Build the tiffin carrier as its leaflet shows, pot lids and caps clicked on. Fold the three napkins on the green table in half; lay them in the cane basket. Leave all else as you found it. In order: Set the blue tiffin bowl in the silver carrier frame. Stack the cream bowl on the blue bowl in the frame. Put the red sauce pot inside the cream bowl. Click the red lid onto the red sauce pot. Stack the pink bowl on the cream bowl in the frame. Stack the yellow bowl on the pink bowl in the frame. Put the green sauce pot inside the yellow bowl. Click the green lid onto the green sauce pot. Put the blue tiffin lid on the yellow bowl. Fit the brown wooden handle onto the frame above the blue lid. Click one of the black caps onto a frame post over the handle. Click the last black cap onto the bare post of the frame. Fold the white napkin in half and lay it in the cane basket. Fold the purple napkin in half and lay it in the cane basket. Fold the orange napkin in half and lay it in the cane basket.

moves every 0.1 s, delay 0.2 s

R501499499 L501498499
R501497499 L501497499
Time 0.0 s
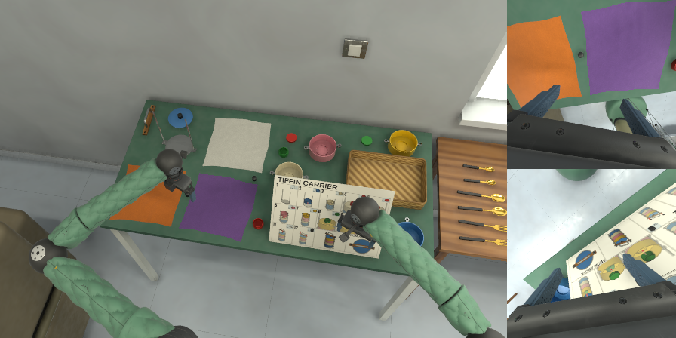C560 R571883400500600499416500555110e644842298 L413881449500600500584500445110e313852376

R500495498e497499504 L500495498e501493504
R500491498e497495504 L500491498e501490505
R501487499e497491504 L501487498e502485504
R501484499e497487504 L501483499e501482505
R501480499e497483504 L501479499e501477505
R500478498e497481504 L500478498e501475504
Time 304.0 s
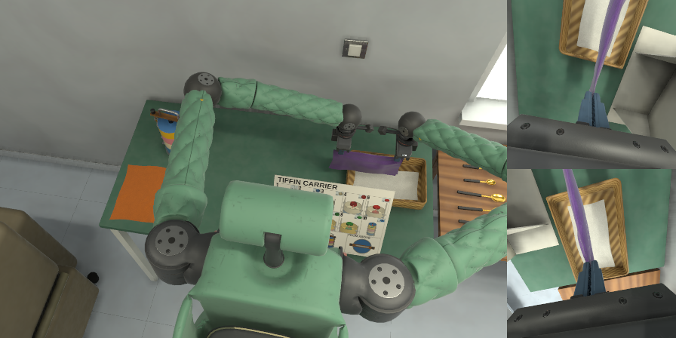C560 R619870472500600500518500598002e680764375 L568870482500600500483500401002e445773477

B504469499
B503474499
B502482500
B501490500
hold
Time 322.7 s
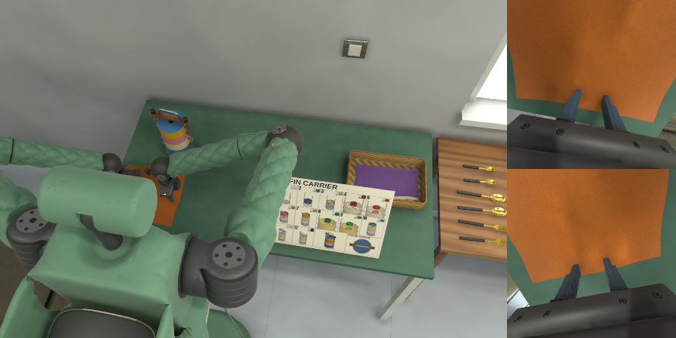C560 R397917465500600500517500599042e511809451 L345921473500600500484500401035e253787440

hold
L501501498500500500497
hold
L501501498500500500497
hold
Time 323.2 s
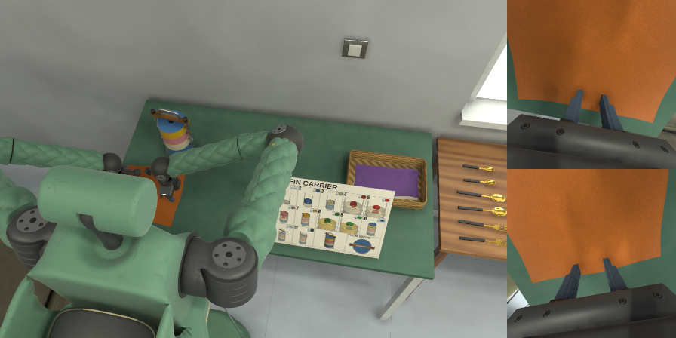C560 R397917465500600500517500599042e511809451 L346921473500600500484500401031e253787440

L500501498499500500497
hold
L501501498500500500497
hold
L500501498500500500497
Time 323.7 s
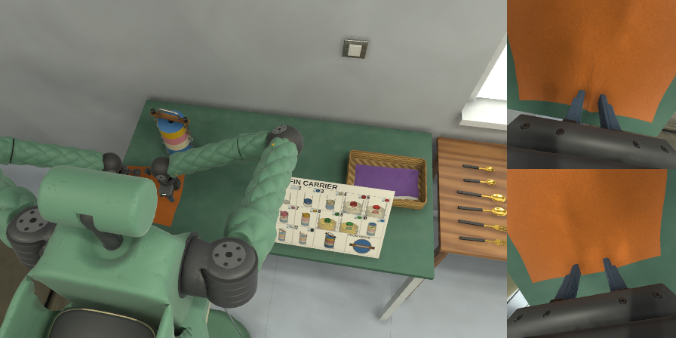C560 R398917465500600500517500599042e511809451 L346921473500600500483500401024e253787440

hold
L501501498499500500497
hold
L501501498500500500497
hold
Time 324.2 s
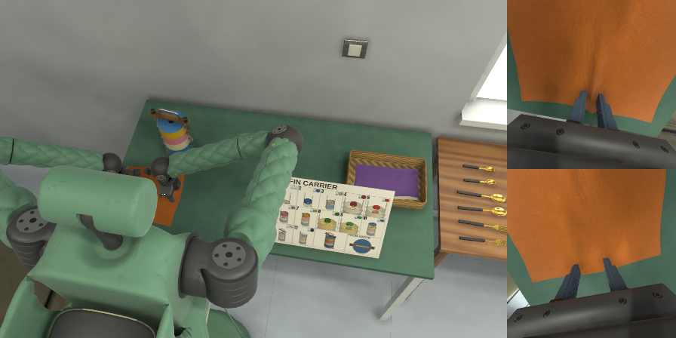C560 R397917465500600500516500599042e511809451 L346921473500600500483499401019e253787440

L500501498500500500497
hold
L501501498499499500497
hold
L500501498500500500497
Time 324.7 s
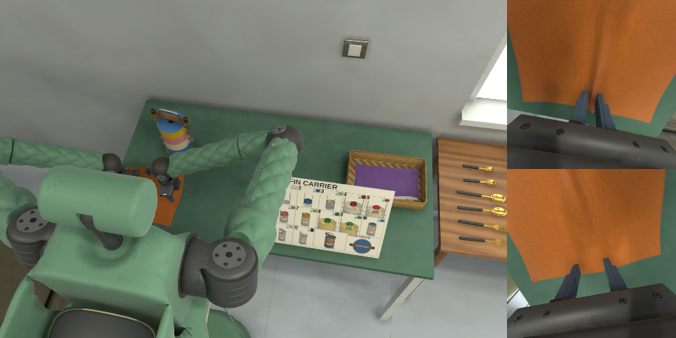C560 R398917465500600500517500599042e511809451 L345921473500600500483500401013e253787440

hold
L501501498500500500497
hold
L501501498500500500497
hold
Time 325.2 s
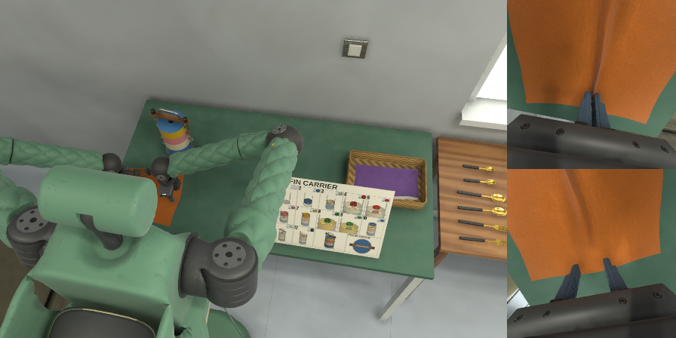C560 R398917465500600500517500599042e511809451 L346921473500600500484500401004e253787440

hold
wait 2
R501499499 L500501498499500500508
R500501498
R500503498
R500504498
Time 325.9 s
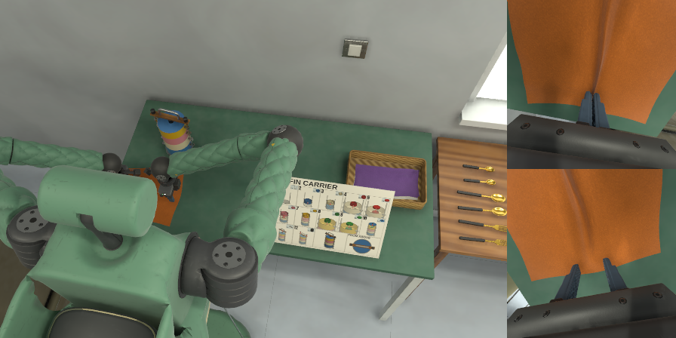C560 R398918465500600500517500599042e511809451 L345921473500600500484500401002e253787440

R500503499
R500504499
R500504499
R501504499
R501503499
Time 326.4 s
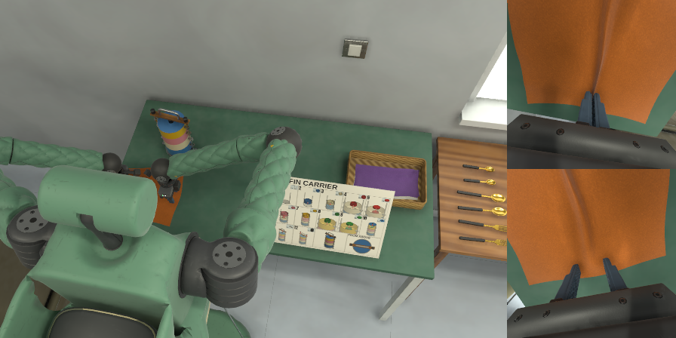C560 R397920464500600500517500599042e510810451 L345921473500600500484500401002e253787440

R501502499
hold
hold
R501502499500500501497
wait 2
R501502499500500500497
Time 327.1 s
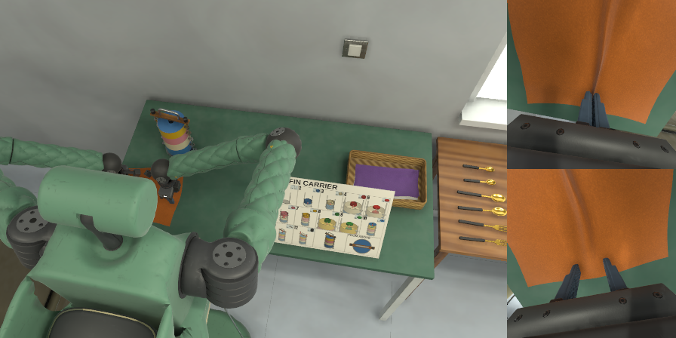C560 R397921464500600500516500599042e510811451 L346921473500600500484500401002e253787440

hold
R501502499500500500497
hold
R501502499500500500497
hold
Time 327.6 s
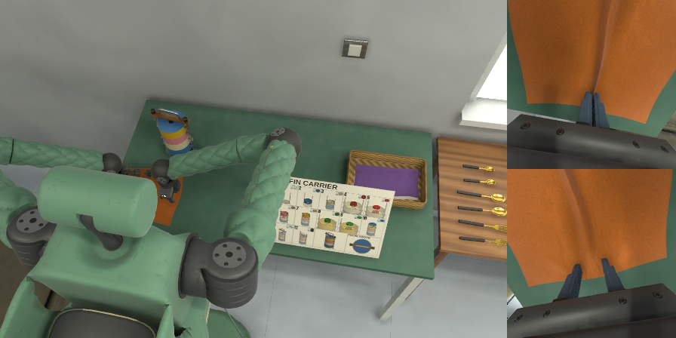C560 R397921464500600500516500599036e510811451 L345921473500600500484500401002e253787440

R502502499500500501497
hold
R501502499500500500497
hold
R501502499500500500497
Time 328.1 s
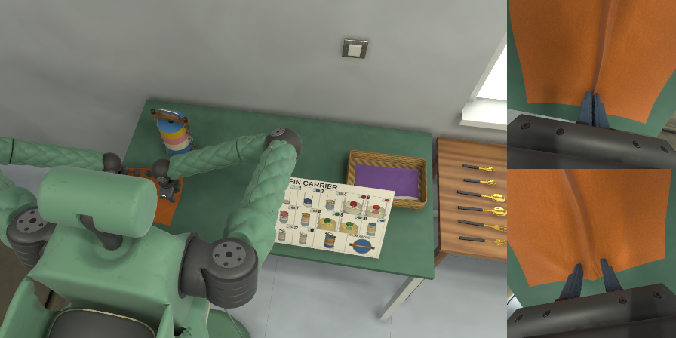C560 R397921465499600500516500599032e510811450 L345921473500600500484500401002e253787440

hold
R502502499500500501497
hold
R502502499500500500497
hold
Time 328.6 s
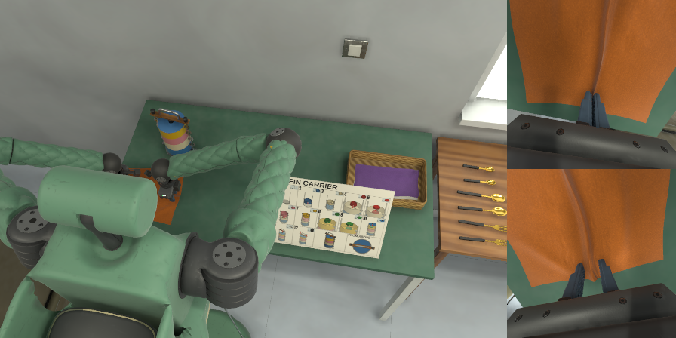C560 R397921465500600500516500599026e510811450 L345921473500600500484500401002e253787440

R501502498500500500497
hold
R501502499500500500497
hold
R501502499500500500497
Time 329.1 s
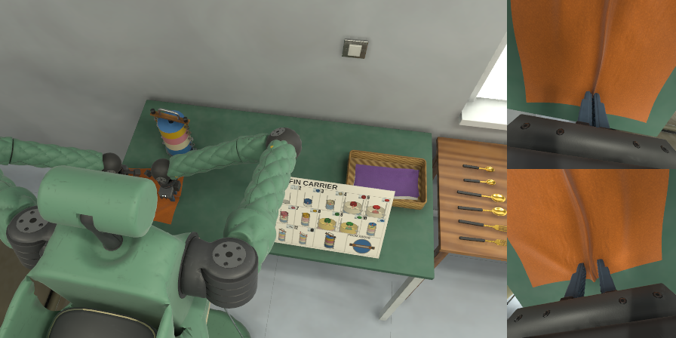C560 R397921465500600500516500599022e510811450 L346921473500600500484500401002e253787440

hold
R502502499500500501497
hold
R502502498500500500497
hold
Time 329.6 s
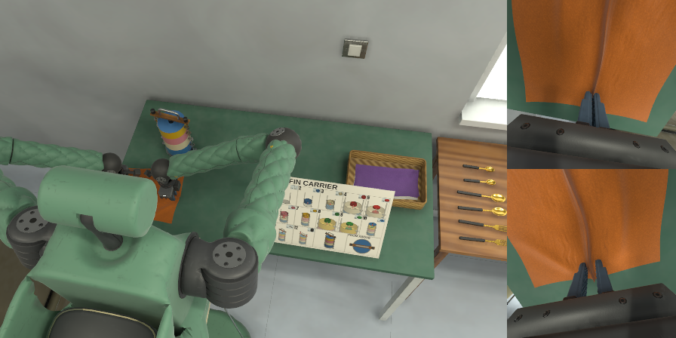C560 R397921465500600500516500599016e510811450 L345921473500600500484500401002e253787440

R501502499500500500497
hold
R501502499500500500497
hold
R501502499500500500497
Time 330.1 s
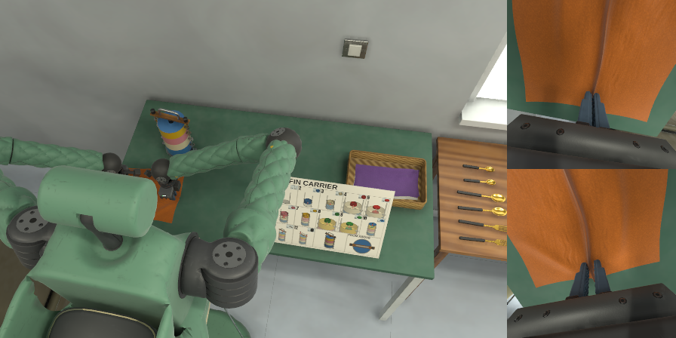C560 R397921465500600500516500599011e510811450 L345921473500600500484500401002e253787440

hold
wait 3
R502498499 L501497499
R502494500 L501493499
R501487501 L501486500
R501481500 L501480501
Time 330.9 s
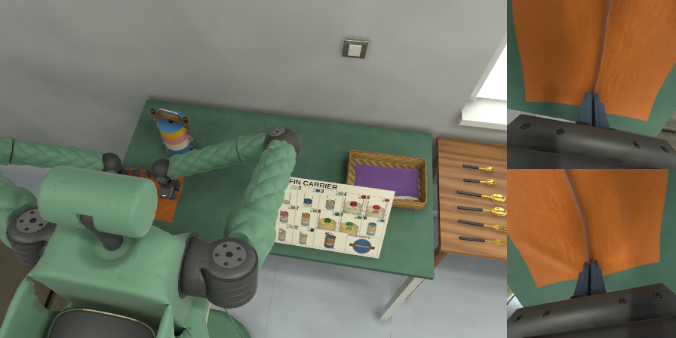C560 R397921464500600500516500599002e510811451 L345921473500600499484499401002e253787440

R501475500 L501475501
R501473501e500485505 L500473501e497488498
R500473502e500484505 L501473501e497489499
R501473502e500486505 L501473502e498490497
R501474502500500500500e501487504 L501473502e497491497
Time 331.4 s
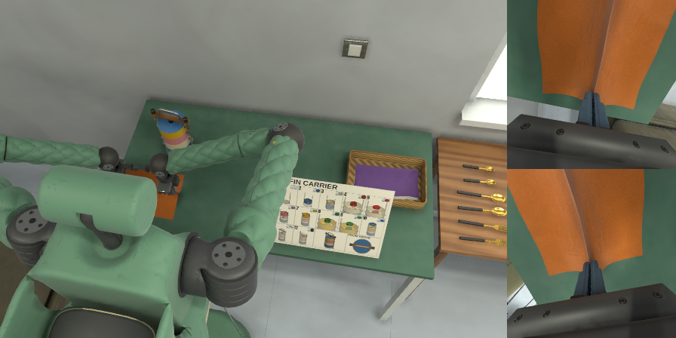C560 R397911465500600500516500599002e512805452 L346911474500600499484499401002e250782437

R501473502 L500473502e497489497
R501473502 L501474501
R501473502 L501473502
R501476501 L501476501
R501478501 L501478501
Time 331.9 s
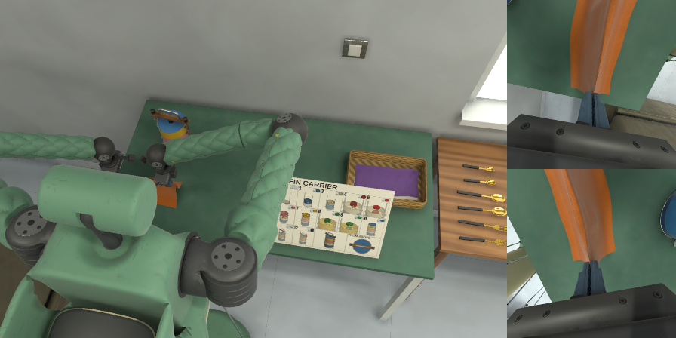C560 R397897467499600500516500599002e515796454 L346897475500600499484499401002e246776434

R501484501 L501484500
R501489500 L501489500
R501494499 L501493500
hold
hold
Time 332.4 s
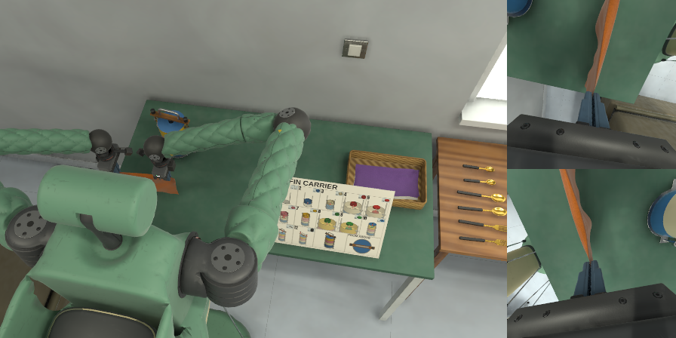C560 R398888468500600500516500599002e517791455 L346887476500600499484499401002e244773432

hold
hold
hold
L500499498
R500499498
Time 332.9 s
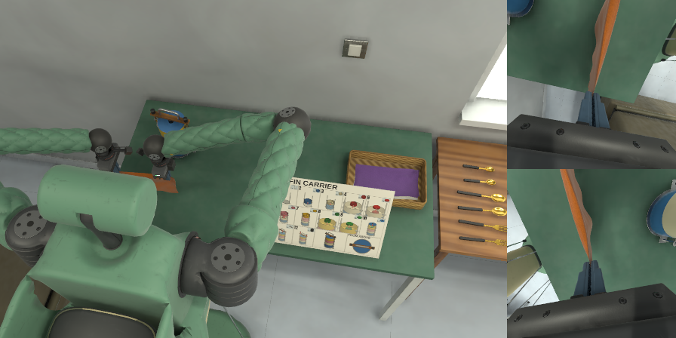C560 R398887468500600500516500599002e517791455 L346887476500600499484499401002e244773431

hold
hold
hold
hold
R502501496 L501501496
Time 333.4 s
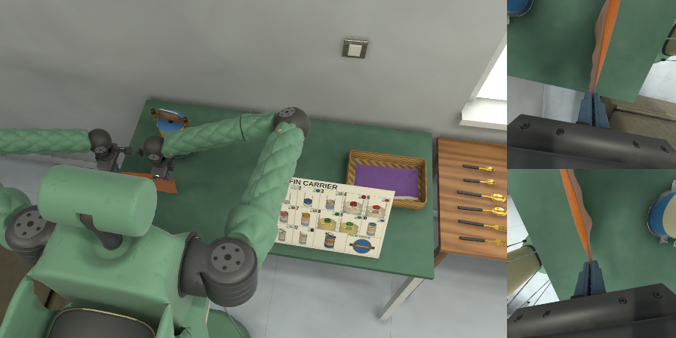C560 R397887468500600500516500599002e516791455 L346887476500600499484499401002e244773431

R501504493 L501504493
R501508489 L501508489
R501511486 L501511486
R501514483 L501514482
R501515481 L501515480
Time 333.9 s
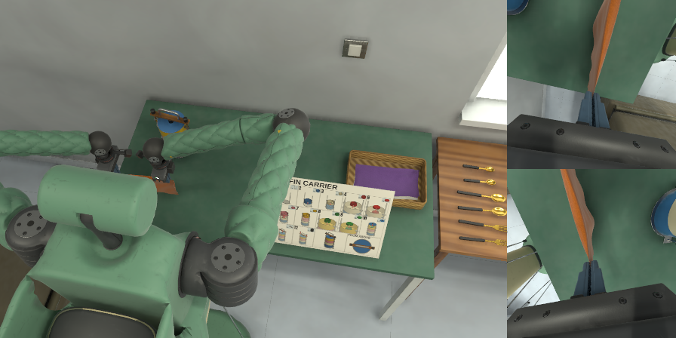C560 R397890466500600500516500599002e516792454 L345889474500600499484499401002e244774431

R501516479 L501516480e500504501
R501516480 L501516480
R501516481 L502516481
R501516481 L502516480
R501517480e492513497 L501516480
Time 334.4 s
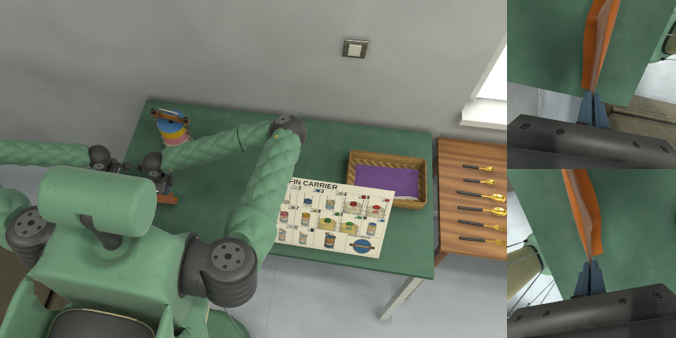C560 R395898456500600500516500599002e514799453 L344898464500600499484499401002e243776429

R501517480 L501516480
R501516480 L501516480
R501516480 L501516480
R501516480 L501516480
R501516480 L501516481
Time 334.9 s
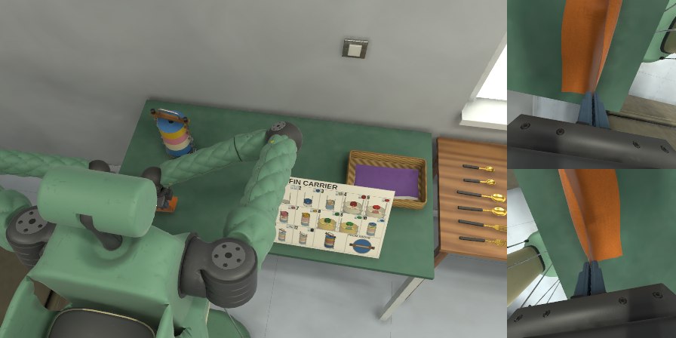C560 R393908446500600500516500599002e510806452 L342908455500600499484499401002e242781427

R501514483 L501514482
R501512485 L501512484
R501509487 L501509487e500508497
R501506491 L501506492e500510495
L501502495e500506497
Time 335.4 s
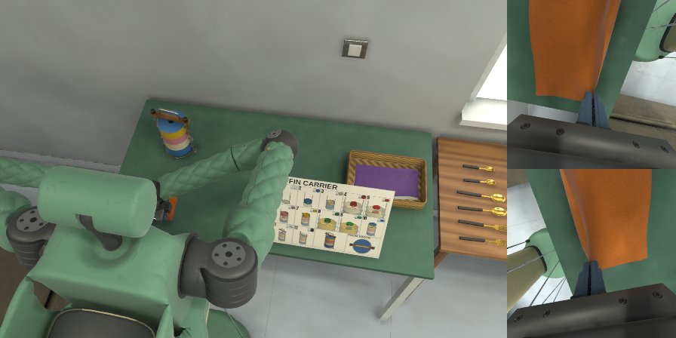C560 R391916437500600500516500599002e508814450 L340916445500600499484499401002e242785426

R501500498 Le501502501
hold
hold
R501493502 L501493501
R502486504 L501487504
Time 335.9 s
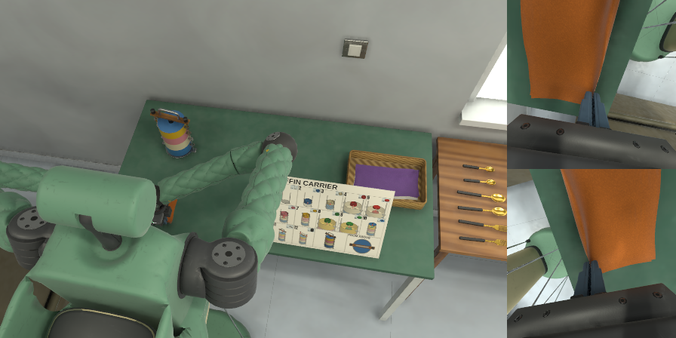C560 R391918435500600500516500599002e507816449 L340918443500600499484499401002e241787424

R502478508 L502478508
R503472511 L503472511
R503465514e506475509 L503465514
R504462515e506473509 L504461516
R503460516e507473508 L503460516
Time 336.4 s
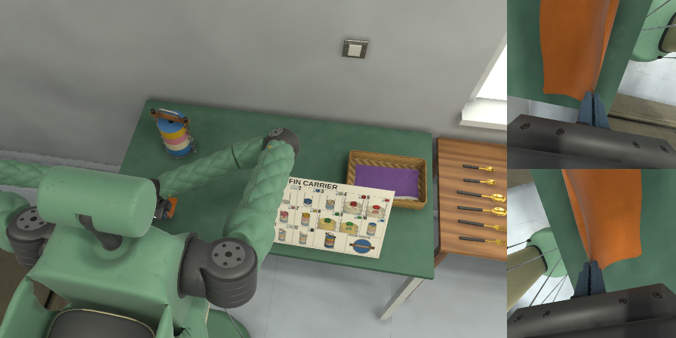C560 R392910439500600500516500599002e509810451 L341910447500600499484499401002e240784422

R504461517e508474507 L504461516
R507460518e511473506 L507461517
R512465517e515476504 L512464517
R521471518 L521471518
R530478518 L530478519e513499535
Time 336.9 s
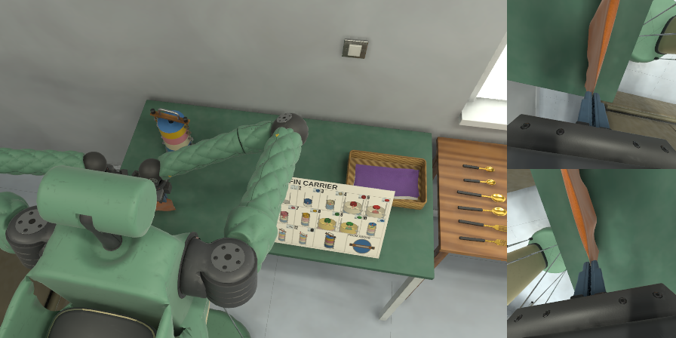C560 R396890447500600500516500599002e516795454 L344890455500600499484499401002e238777421

R536484518 L536483519e518500543
R538487517500501500500 L539487518e520502544
R538488516 L538488517e522504542
R538488516 L537489515e522503540
R537488515 L537488515501501500500e524502540
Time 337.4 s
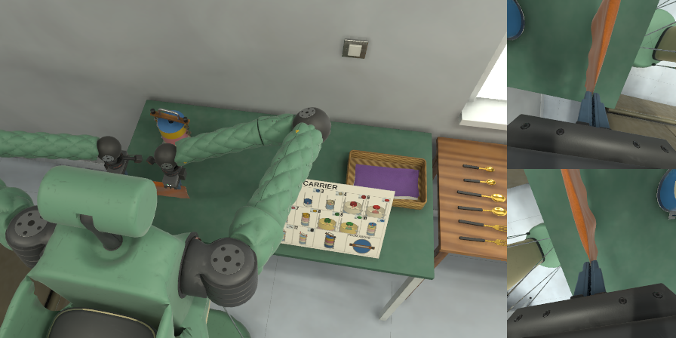C560 R413879454499600500517500599002e533785449 L361879463500600499484499401002e248776437

R537488515 L538488516e527502541
R538489516 L538488517e527502539
R538489517 L538488518e529502538
R538490518 L538490518e530501537
R537491519 L537492520
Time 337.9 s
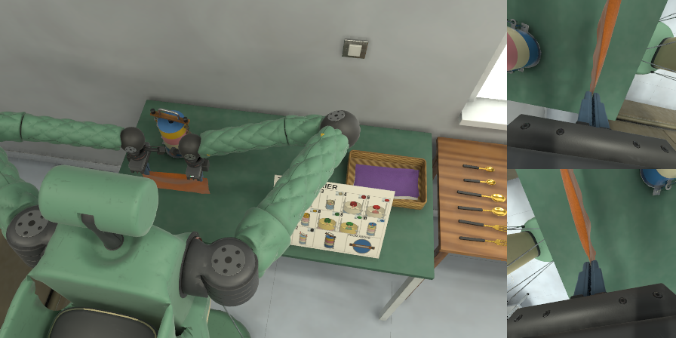C560 R434873459499600500517500599002e552777439 L383873468500600500483500401002e265777454

R536494521500501500500 L536494522
R535497523 L535496524500501500500
R534498524e523494486 L533498524
R534498525e520493487 L533498525
R534498526501501499500 L534499526
